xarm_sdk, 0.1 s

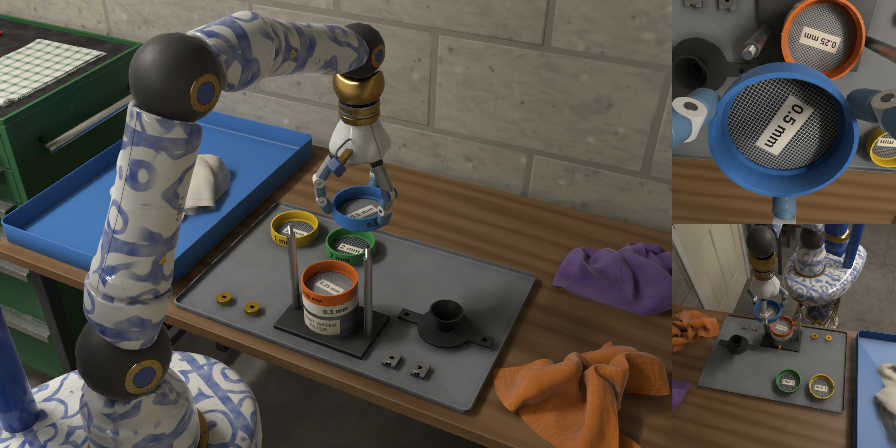R 497 83 244, 1 0 -100, 2 100 0, 87, tips 0 -52 147, 45 26 147, -44 26 147. Base. Camera -129 -690 912, 49 65 -58, 79 -61 -3
arm.set_servo_cartesian([496.8, 83.1, 243.6, -179.9, 0.7, 178.9])
arm.set_gripper_position(522)
arm.move_thumb(0.0, -52.4, 146.6)
arm.move_index(44.6, 25.7, 146.8)
arm.move_middle(-44.1, 25.6, 146.6)
base.move(0.0, 0.0, 0.0)

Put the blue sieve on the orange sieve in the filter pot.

arm.set_servo_cartesian([457.2, 95.5, 252.4, -179.9, 0.2, 174.9])
arm.set_gripper_position(433)
arm.move_thumb(0.0, -39.1, 145.6)
arm.move_index(27.2, 15.0, 144.6)
arm.move_middle(-27.7, 16.5, 143.9)
base.move(0.1, 0.0, 0.0)
